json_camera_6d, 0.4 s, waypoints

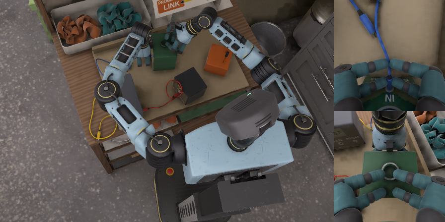R 4 -285 1429, -67 30 68, -12 -94 31, 11, tips 18 -14 109, 19 14 109, -19 13 109, -19 -14 109. L -109 -238 1528, -4 32 95, -13 -94 31, 0, tips 19 7 109, 19 -8 108, -19 -10 108, -19 11 108. Base. Camera 2285, 7 -33 -94
{"right": {"position": [0.004, -0.285, 1.429], "rotation": [-0.732, -0.126, -0.670, -0.119, -0.944, 0.308], "gripper": 0.011, "thumb": [0.018, -0.014, 0.109], "index": [0.019, 0.014, 0.109], "middle": [-0.019, 0.013, 0.109], "ring": [-0.019, -0.014, 0.109]}, "left": {"position": [-0.109, -0.238, 1.528], "rotation": [-0.991, 0.112, -0.079, -0.131, -0.940, 0.314], "gripper": 0.000, "thumb": [0.019, 0.007, 0.109], "index": [0.019, -0.008, 0.108], "middle": [-0.019, -0.010, 0.108], "ring": [-0.019, 0.011, 0.108]}, "base": [0.000, 0.000, 0.000]}

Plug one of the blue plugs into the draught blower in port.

{"right": {"position": [0.001, -0.280, 1.442], "rotation": [-0.721, -0.138, -0.679, -0.120, -0.941, 0.318], "gripper": 0.012, "thumb": [0.018, -0.013, 0.108], "index": [0.019, 0.013, 0.109], "middle": [-0.019, 0.016, 0.115], "ring": [-0.019, -0.018, 0.115]}, "left": {"position": [-0.099, -0.240, 1.530], "rotation": [-0.992, 0.103, -0.077, -0.122, -0.941, 0.316], "gripper": 0.000, "thumb": [0.019, -0.005, 0.099], "index": [0.019, 0.008, 0.094], "middle": [-0.019, 0.005, 0.094], "ring": [-0.019, -0.005, 0.094]}, "base": [0.000, 0.000, 0.000]}
